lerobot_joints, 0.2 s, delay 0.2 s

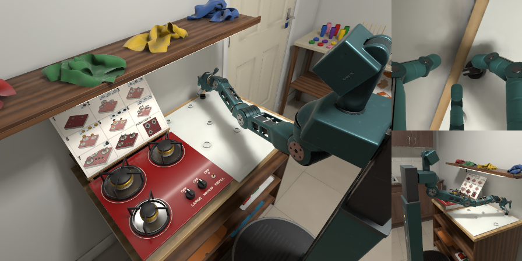R joints 22 64 38 16 -23 164, 816 -277 68, 62 -18 -77, -74 21 -64, 49, tips 0 -33 152, 28 16 152, -28 16 152. Torso joints 463. Base. Camera -42 585 834, 55 -50 -67, -71 -70 -6
{"j1.pos": 22.2, "j2.pos": 63.9, "j3.pos": 38.4, "j4.pos": 16.1, "j5.pos": -23.4, "j6.pos": 163.8, "grip.pos": 33, "thumb_x.pos": 0.0, "thumb_y.pos": -33.4, "thumb_z.pos": 152.5, "index_x.pos": 28.0, "index_y.pos": 16.2, "index_z.pos": 152.1, "middle_x.pos": -28.4, "middle_y.pos": 16.4, "middle_z.pos": 151.9, "t1.pos": 462.7, "forward.pos": 0.0, "left.pos": 0.0, "turn_left.pos": 0.0}

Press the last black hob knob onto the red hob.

{"j1.pos": 22.0, "j2.pos": 63.0, "j3.pos": 33.4, "j4.pos": 17.5, "j5.pos": -17.1, "j6.pos": 162.2, "grip.pos": 33, "thumb_x.pos": 0.0, "thumb_y.pos": -33.0, "thumb_z.pos": 151.9, "index_x.pos": 27.7, "index_y.pos": 16.7, "index_z.pos": 152.0, "middle_x.pos": -28.7, "middle_y.pos": 16.7, "middle_z.pos": 152.0, "t1.pos": 462.7, "forward.pos": 0.1, "left.pos": 0.0, "turn_left.pos": 0.0}
